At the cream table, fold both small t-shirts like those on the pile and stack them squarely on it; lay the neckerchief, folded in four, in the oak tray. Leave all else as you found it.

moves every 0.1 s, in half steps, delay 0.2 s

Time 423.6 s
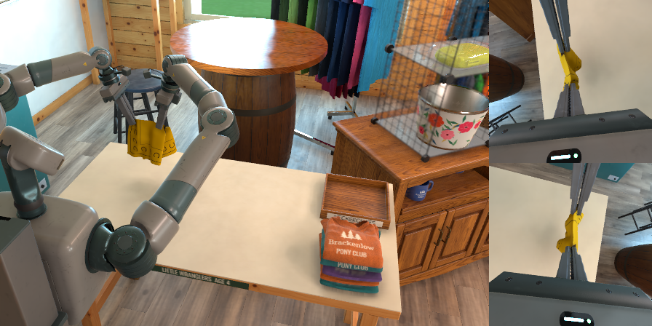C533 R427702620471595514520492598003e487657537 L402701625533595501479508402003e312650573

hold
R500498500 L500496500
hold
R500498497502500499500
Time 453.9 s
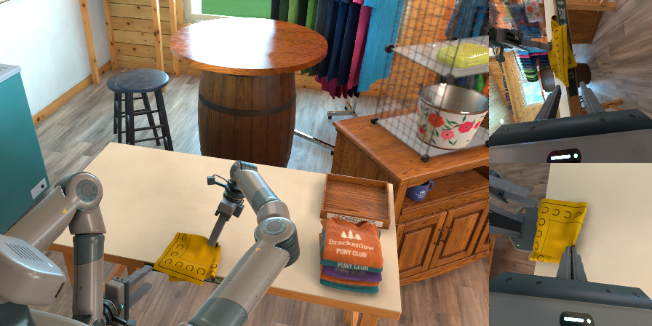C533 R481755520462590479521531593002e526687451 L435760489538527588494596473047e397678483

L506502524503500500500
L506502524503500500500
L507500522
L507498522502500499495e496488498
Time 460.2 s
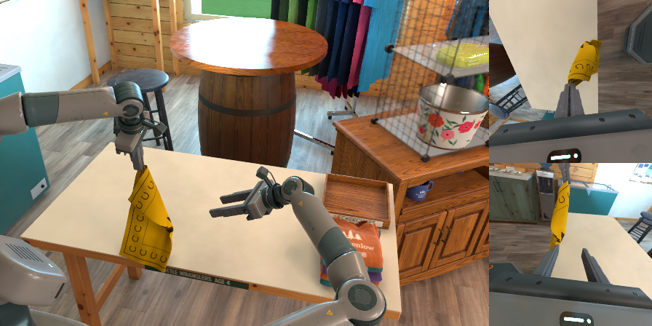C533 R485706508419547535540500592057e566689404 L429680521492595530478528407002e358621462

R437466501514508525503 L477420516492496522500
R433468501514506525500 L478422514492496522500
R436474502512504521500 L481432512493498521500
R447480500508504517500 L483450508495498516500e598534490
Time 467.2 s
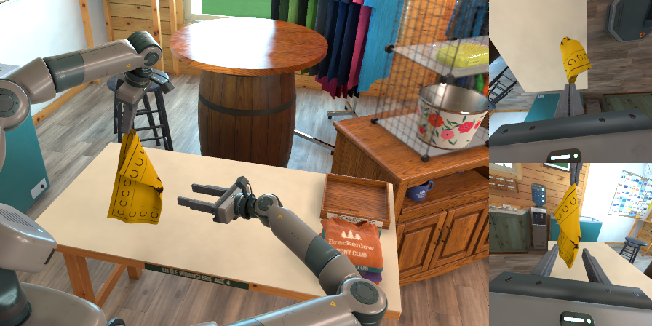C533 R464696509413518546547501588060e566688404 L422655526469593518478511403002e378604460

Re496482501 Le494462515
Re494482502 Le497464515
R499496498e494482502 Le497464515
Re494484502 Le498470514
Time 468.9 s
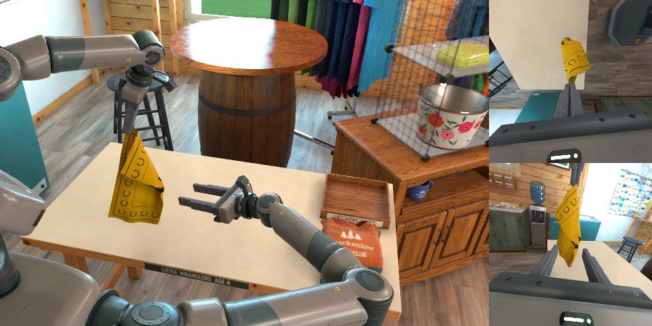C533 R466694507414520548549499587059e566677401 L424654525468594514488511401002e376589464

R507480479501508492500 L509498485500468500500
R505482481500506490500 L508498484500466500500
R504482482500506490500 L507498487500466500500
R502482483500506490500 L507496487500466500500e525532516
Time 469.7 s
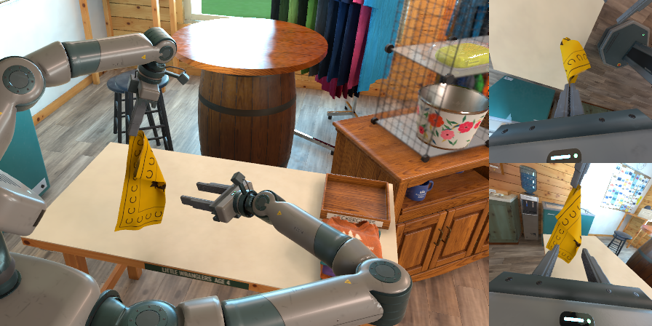C533 R469688501422528556556492582057e570662394 L428654521465594500528511405002e385595466

R499480488500508490497 L506498488500468500500
R497480490500508490497 L504498489500466500500
R497480492501508489500 L504498489500466500500
R495480494501506492500 L503498490500466500500
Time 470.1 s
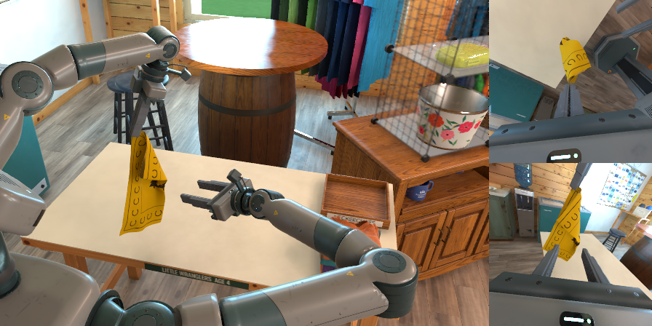C533 R470685499426532560560489580056e571653391 L430654519465594493546510412002e389598467

R494480495501506492500 L503500490500468500500e515532516
R492482496501506492500 L504500489500468500500e514530515
R493480498500508490500 L503498490500468500500e518524507
R492480496500506490500e454376513 L500498490500470500500e522516498
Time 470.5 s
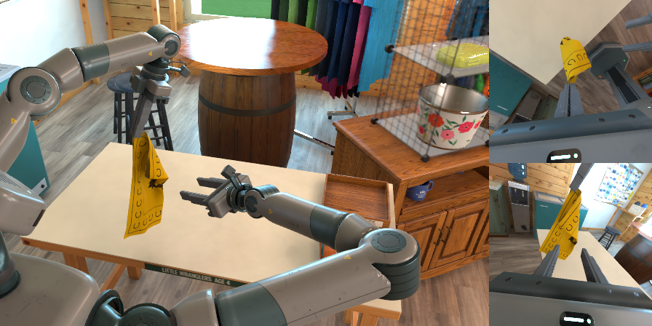C533 R470682498430535563562485577054e569640391 L431654518467593486563511423002e391602469

R494480495501506492500e459406509 L500498490500472500500e524512494
R496484498501508492500e474446505 L501498492500474500500e524512494
R496486501501508492500e479462506 L504498492501476502500
R496488501499508493500e483472508 L502500493501476502500e519512498
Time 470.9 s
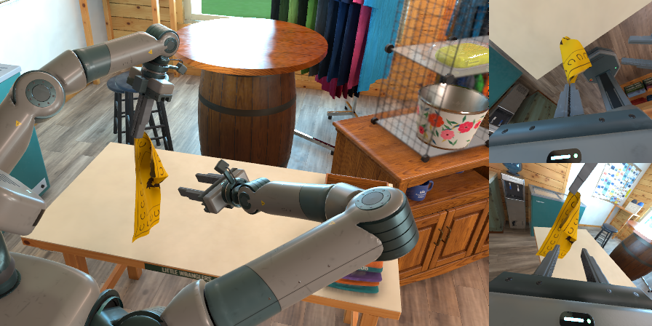C533 R469679498435538566564482575054e562619393 L431654517470593480576510436002e393603469

R491484502501508492500e482470506 L501500492500474500500
R487482500500508490500e482472509 L498498491502470499500e510506500
R483482501500506490500 L498498491502468499500
R483482501500508490497 L500498490502468499500
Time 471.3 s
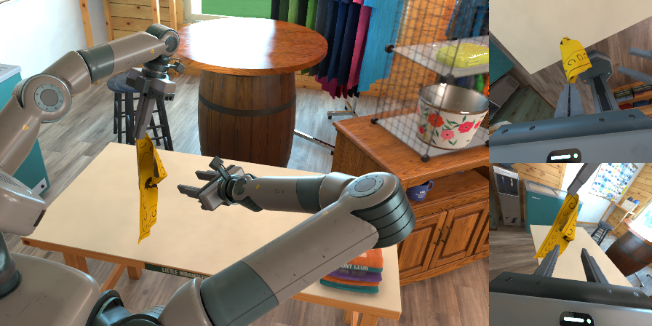C533 R469677498439540569567479571054e558612393 L433654516473593476585511449002e395604468

R483482501501508492500e473462514 L501498492500468500500
R481482502501508492500e473464514 L502498493500466500500
R480482503501508492500e469464516 L501500494500466500500
R480480503500508490500e464460515 L501500492499466498500e485512517
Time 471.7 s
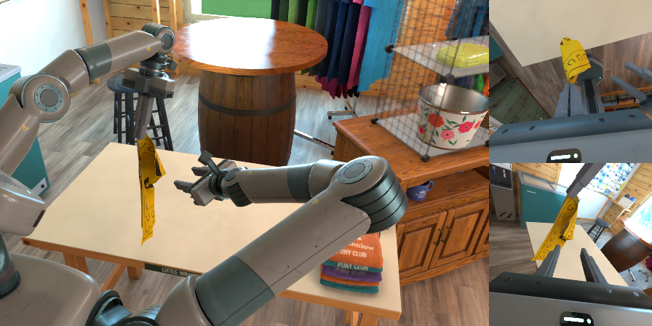C533 R466674499445543571569475568051e554605394 L434654515479593472594511466002e394603468

R477480503500508490500e459456516 L499500493499468498500
R477480503501506492500e457456516 L499498493499468498500e475510520
R475482504503506490500e455456517 L498498494500468500500e473510521
R475482504501508492500e456460519 L498498494500466500500
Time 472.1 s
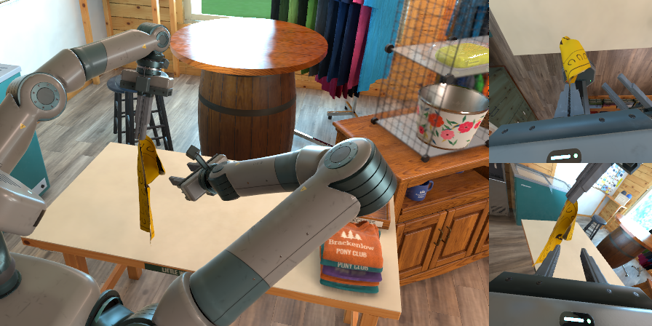C533 R463671499451546574570471565051e548598396 L434654514485593467598511486002e392603469

R475482504501508492500e462468517 L498500494500470500500e475508517
R480486503501506494500e471478515 L498498494500476500500
R487492500e483488511 L498498494500486500500
R494494499500502497500e492496509
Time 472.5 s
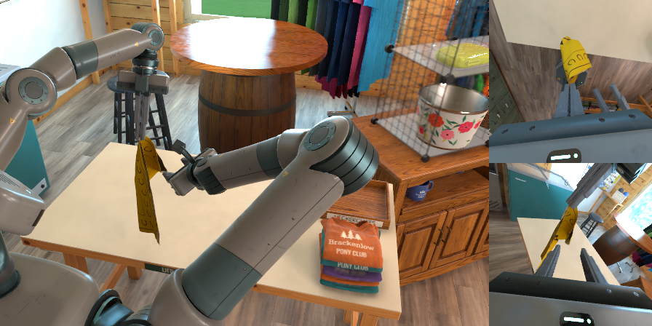C533 R459668500456548576571467562051e540591399 L435654514492593465599511506002e386603472

Re496500505
hold
R496498498
hold
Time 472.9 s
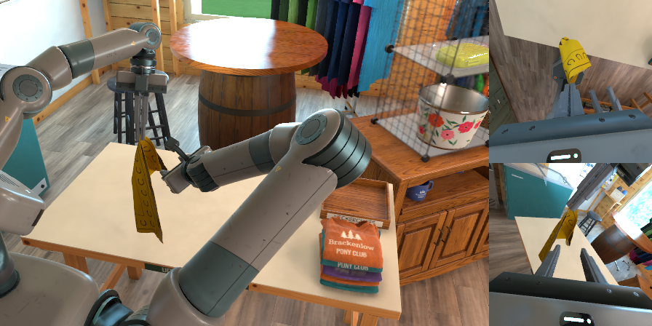C533 R458667501459549577572465560051e538589399 L435654513494593464599511512002e384603472

L496498498
hold
hold
hold
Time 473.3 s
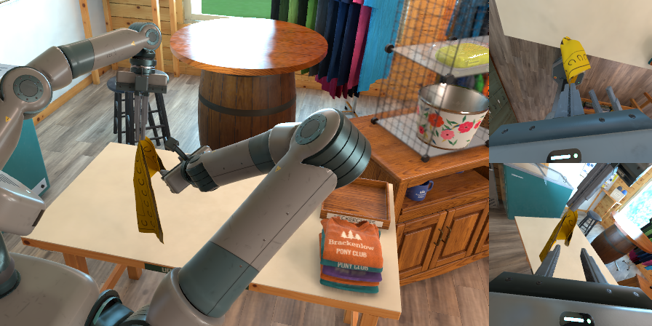C533 R458667501459549577572465560051e538589399 L435654513494593464599511512002e384603472

hold
hold
hold
hold
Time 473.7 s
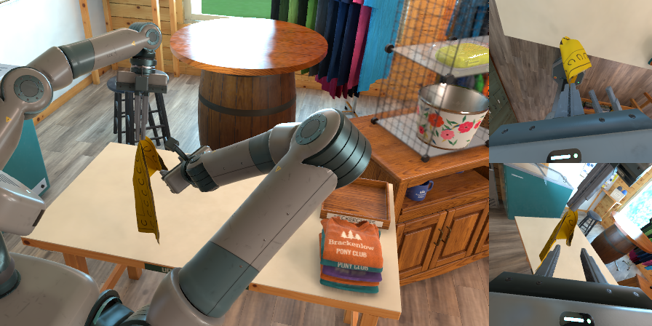C533 R458667501459549577572465560051e538589399 L435654514494593464599511512002e385603472

hold
hold
hold
hold
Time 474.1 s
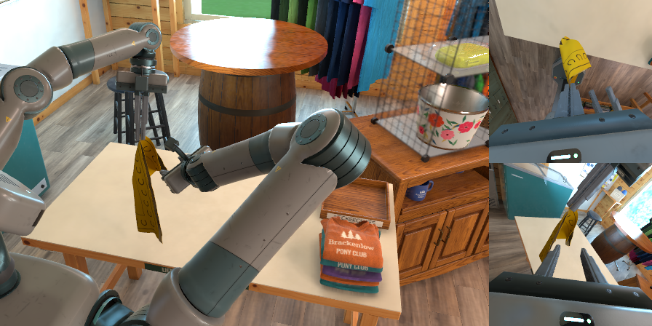C533 R458667501459549577572465560051e538589399 L435654514494593464599511512002e385603472

R492504506500500500496
R487510515500500500492e503520530
R481518528e505532549
R478524537500500500495e505542559
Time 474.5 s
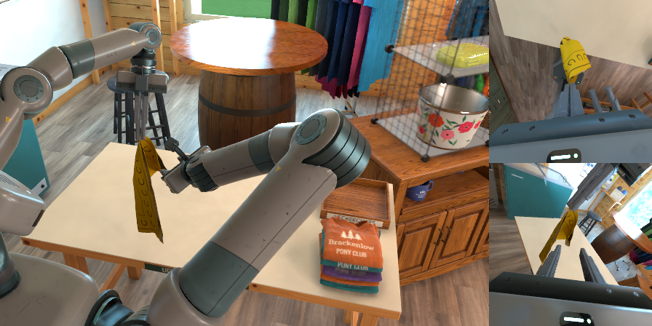C533 R457668501459549577572465560043e538589400 L435654513494593464599511512002e385603472

R475526540
R475526537500500500497
R477522533
R479520532
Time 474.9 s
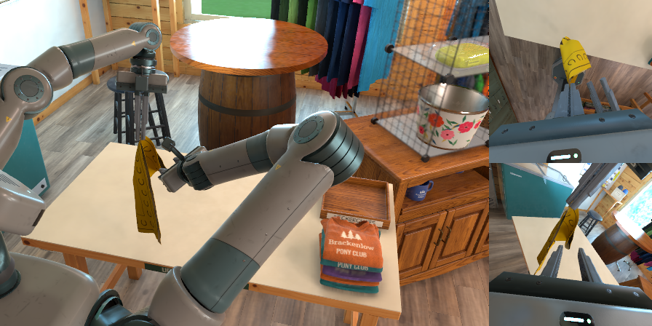C533 R454672508459549577572466561035e538594408 L435654514494593464599511512002e385603472

R481518528
R482516526
R483514523
R484512522
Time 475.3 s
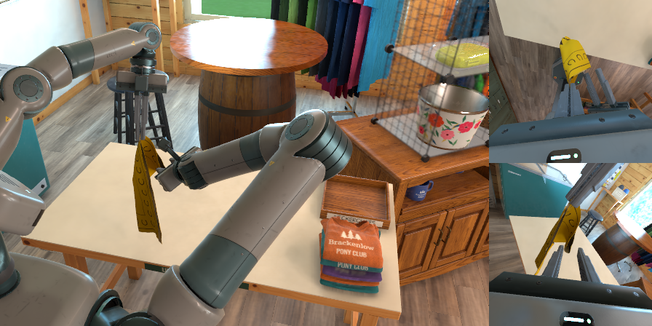C533 R451676514459549577572466561035e535597416 L435654513494593465599511512002e384603472

R485512519
R486510518
R490506513
R492504509
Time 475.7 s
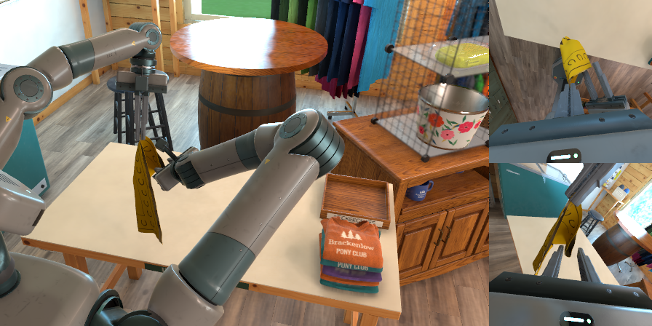C533 R448679518459549577572466561035e533600421 L435654514494593464599511512002e385603472

hold
hold
hold
R496498498500500500490
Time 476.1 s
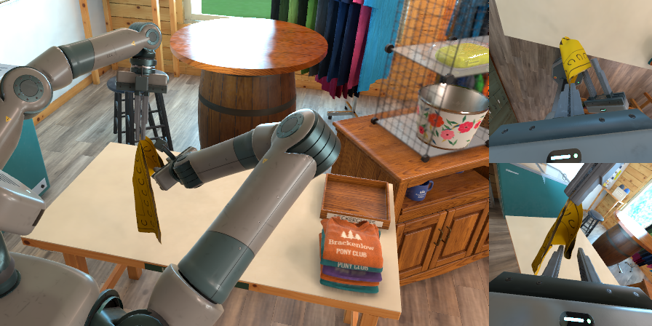C533 R447680520459549577572466561035e532601424 L435654514494593464599511512002e384603472

R496500498500500500480
hold
R495500496500500500492
hold
R495500496500500500495
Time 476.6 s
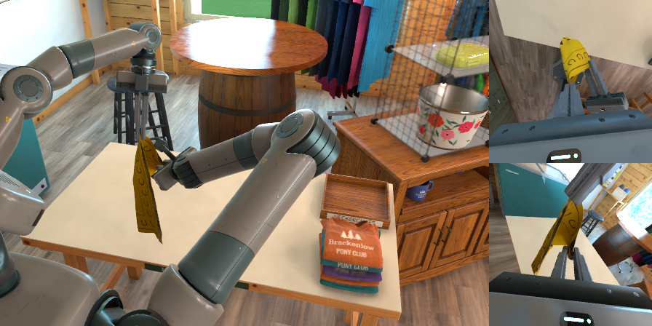C533 R447680520459549577572466561015e532601424 L435654514494593464599511512002e384603472

hold
hold
hold
hold
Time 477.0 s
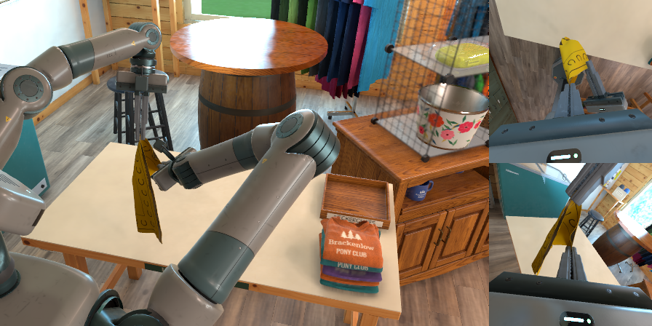C533 R447680519459549577572466561002e532601424 L435654514494593464599511512002e384603472

hold
hold
hold
hold
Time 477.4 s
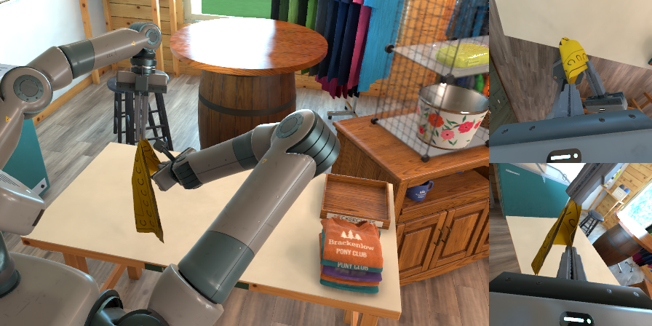C533 R447680519458549577572466561002e532601424 L435654514494593464599511512002e384603472

R500496497500496500500 L496498498503504498500e496510508
R500494497500492500500 L494498499505510496500e492510509
R503492498497486500500 L492498499506518495500
R506492498497480500500 L494496499508524494500
R509490498496478501500 L493496501509528493500
R509490495496478501500 L494496499508530491500
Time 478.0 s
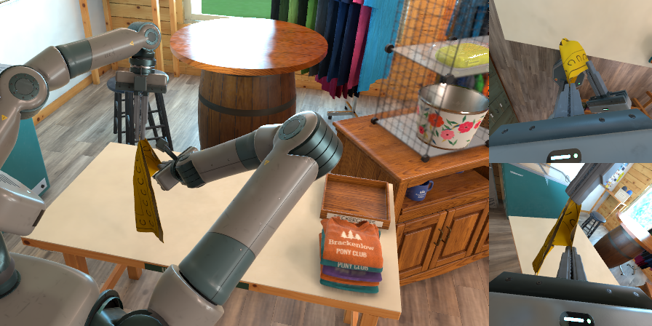C533 R447680519455549575569466564002e533602423 L434654514493594467599510507002e382603473

R509488495496478501500 L493496501508530491500
R508488497496478501500 L491494502508530491500
R508488497496478501500 L491494502509530493500
R508488497496478501500 L493494501509530493500
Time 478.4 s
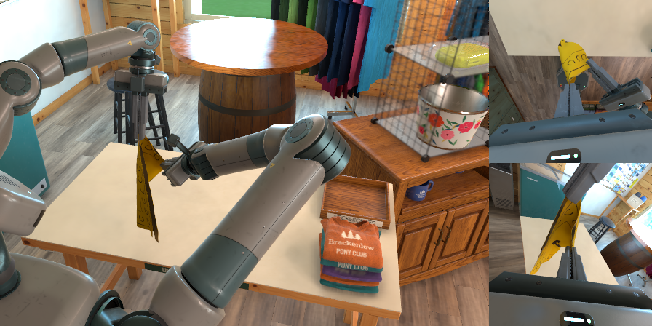C533 R449678519446551567560468573002e536602420 L434654514492596473599505490002e379600472

R509486495496478501500 L493496501509530493500
R509486495496478501500 L493494501508530491500
R508486497494480499500 L491494502508530491500
R508486497494482499500 L491494502508530491500
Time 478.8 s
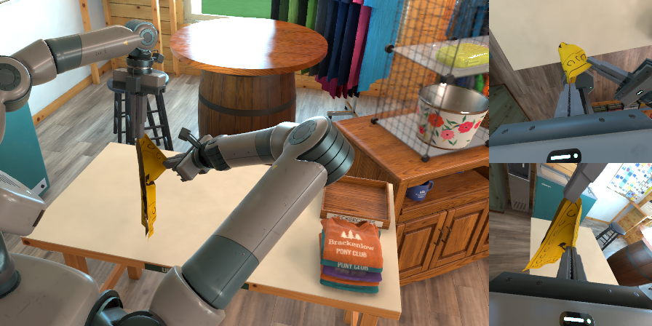C533 R451676519437552557550471582002e537602418 L433653515492598479596502472002e376597471

R506484495492486496500 L491496502509530493500
R508484494491490495500 L492496499509530493500
R508482491488494491500 L493494501509530493500
R510482490487496490500e468468505 L493494501508530491500
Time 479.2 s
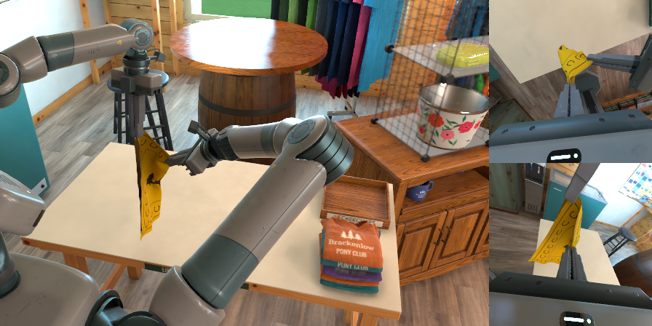C533 R453674519431554548540474588002e536601418 L432653516494599486589499454002e371594470

R508480491487496490500 L491496502508530491500
R509480493487496490500 L491496502508528491500
R508480491488496491500e474480505 L493496501509530493500
R510478490488496491500e478486504 L493494501509530493500
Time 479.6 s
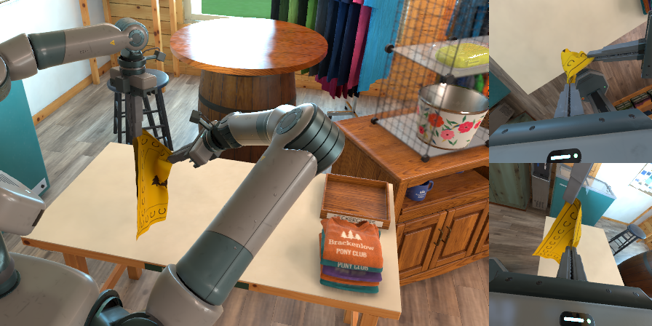C533 R455671517432561541536479591002e531595418 L432652516497600492579498439002e366592470

R509478488488496491500e481490505 L493494501509530493500
R507478489487494490500e479490509 L494494502508530491500
R505478491487496490500e477490510 L494494502508530491500
R504478492487496490500 L493496501508530491500
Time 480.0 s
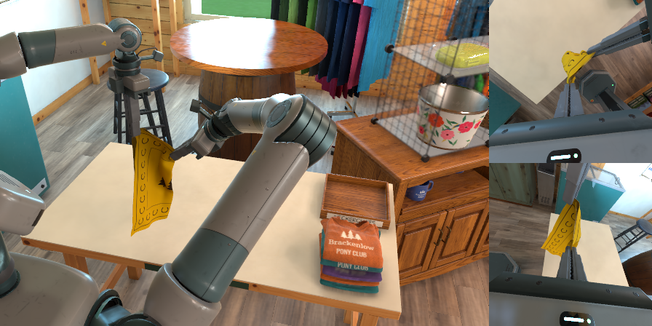C533 R457668516435567535533484593002e527591417 L431652516500600498566498425002e360591469

R504478492489496489500 L493496501509528493500
R502478493492498486500e470484510 L493496501509528493500
R501478492494498482500e468480507 L493496501509530493500
R499478493497500480500e464478505 L494496502508530491500
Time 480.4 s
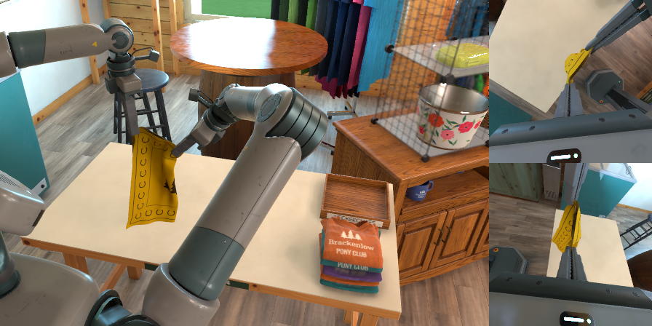C533 R458664515438573528530489595002e523588418 L430651517505600503552500414002e354591470

R501478494497500477500e460478503 L493496501507530492500
R499478496497500477500e462480504 L493496501507530492500
R501478494497500477500e466484506 L493496501508530491500
R499480493497500477500e471486508 L494496502509530493500
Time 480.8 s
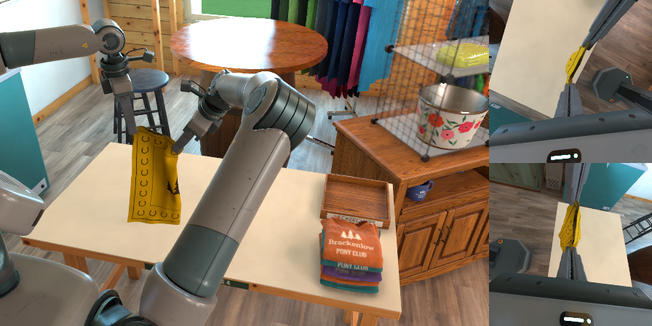C533 R458661514447581525528488595002e517584417 L429651518510599506535502407002e349592470

R501478494497500477500e472490509 L496496501509530493500
R501478494497500477500e473492511 L496494501509530493500
R501478494497500477500e473494511 L496496501508530491500
R501478494497500477500e474496512 L494496502508530491500
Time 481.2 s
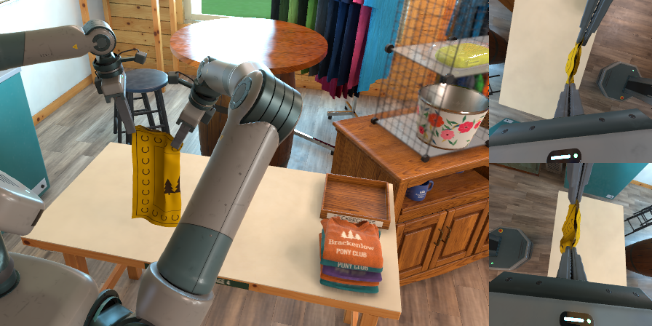C533 R459657513459588524526486596002e512580417 L428650518516598509518506402002e343593471

R499478496497500477500e474498515 L494496499507530492500
R499478496497500477500e475500517 L496496501509530493500
R499478496497500477500e473500518 L496496501509530493500
R501478494497500477500e475502520 L496496501509530493500
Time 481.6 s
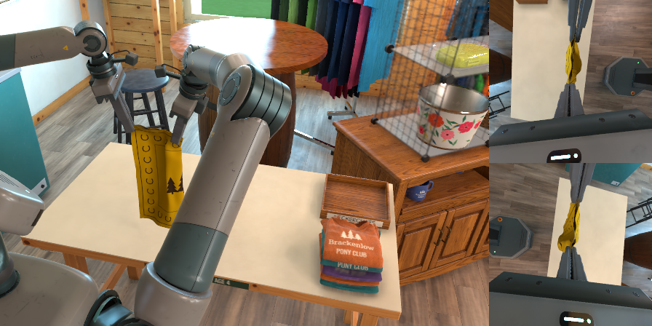C533 R459654513471593522524484596002e508578418 L428650519523597511500511401002e337595472

R499482496498500481500e478502517 L496496501507524492500
R499484496499500486500e484504515 L497496500504520495500
Re490504513
hold
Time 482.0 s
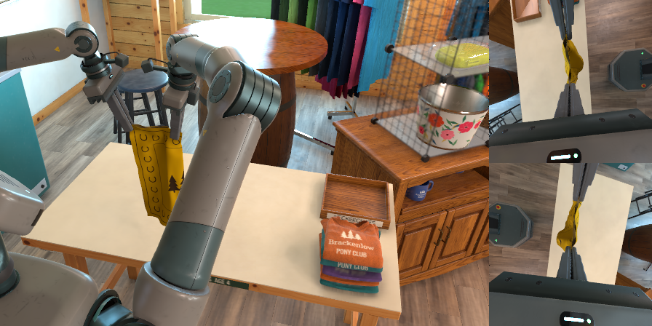C533 R459650513484597521522483596002e503578420 L427649520529595511483517403002e332598474

hold
hold
R500498497
L498498497502500499500
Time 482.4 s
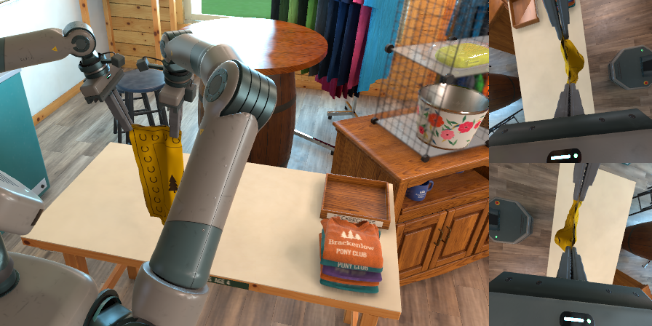C533 R459649513488597521522482596002e502578420 L427649520531595510478517404002e331599474

hold
hold
R502498496
hold
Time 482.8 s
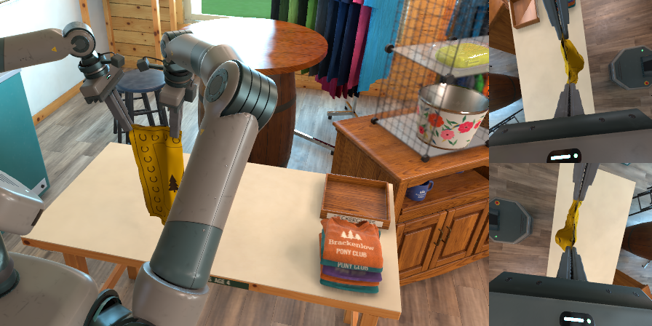C533 R459649513487597521522482596002e502578420 L427649520531594511479518404002e331599474

hold
hold
L500498497
hold
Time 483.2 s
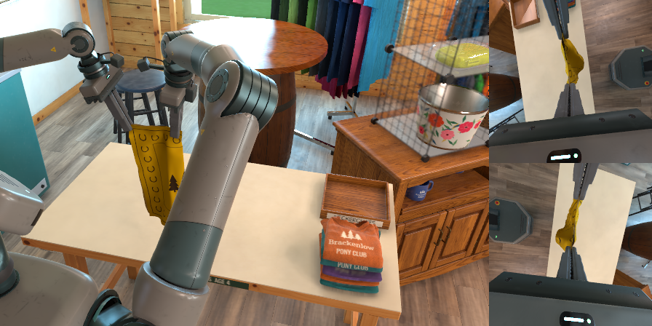C533 R459649512487597521522482596002e503578420 L427649520531594511479518404002e331599474

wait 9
R501494494499500498500e500508510 L499494496
R501488492498502497500e501508512 L497488492498502501500
R501480489496502495500e499508511 L496478488
R502474486495502494500e496506511 L496474485496502501500
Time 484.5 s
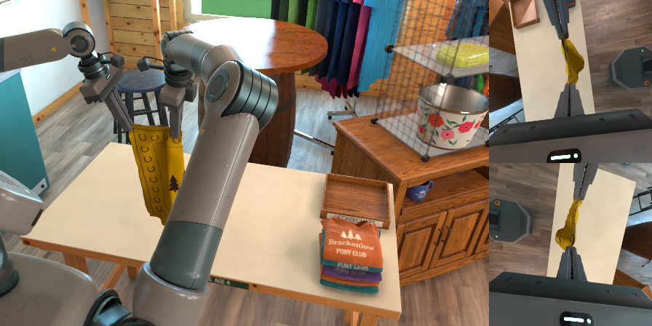C533 R459649512488597520522483596002e503578420 L427649520531594511479518404002e331599474

R502472483495502494500e493506511 L495470484496500501500
R501470482495500494500e493506511 L493470485496500501500
R501476484495500494500e497508512 L493474488
R501482489496500495500e498508514 L495480491498500501500
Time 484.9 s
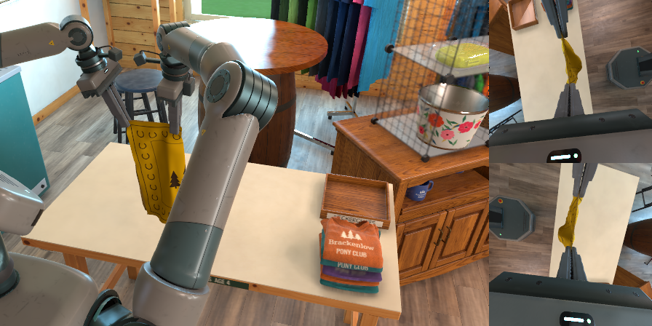C533 R460645510491598518522484596002e503578421 L426645518531595508478515404002e331598473

R502490493498502497500e500508513 L497488492498500501500
L498494497
hold
R502498496
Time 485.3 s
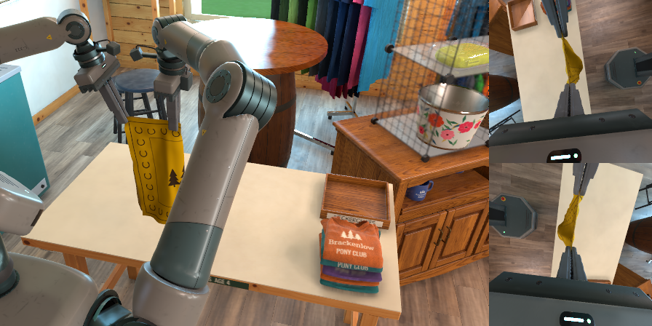C533 R459642509494599516522486596002e502579422 L425642516530595507478514404002e332597472

hold
hold
hold
hold
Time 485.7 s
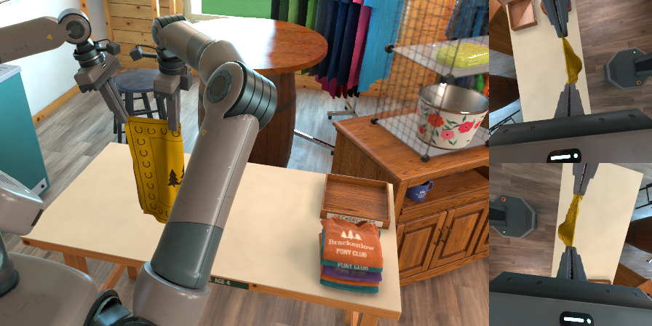C533 R459642509494599516523486596002e502579422 L425642516530595507478514404002e332597472

hold
hold
hold
hold
